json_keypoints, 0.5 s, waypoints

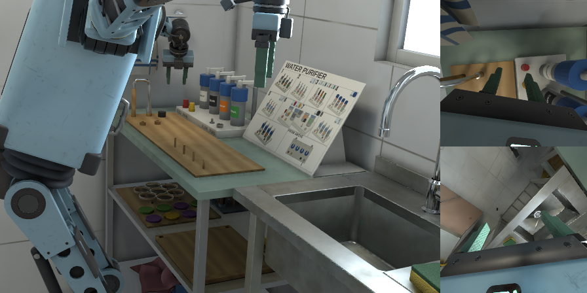R 334 -371 353, -1 0 -100, 42 91 0, 110. L 361 714 140, 4 39 -92, 100 -9 1, 48. Base. Camera -36 -1454 543, 25 93 -28, 97 -24 6
{"right": {"points": [334.5, -370.7, 472.7, 306.3, -429.7, 352.9, 361.2, -311.8, 352.6]}, "left": {"points": [356.0, 667.3, 250.1, 395.0, 710.7, 139.8, 327.0, 716.7, 139.2]}, "base": [0.0, 0.0, 0.000]}

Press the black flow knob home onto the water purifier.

{"right": {"points": [334.3, -370.8, 472.8, 306.2, -429.7, 353.0, 361.1, -311.9, 352.6]}, "left": {"points": [351.1, 652.5, 264.7, 341.9, 711.6, 155.1, 293.3, 663.6, 154.7]}, "base": [-0.1, -0.1, 0.000]}
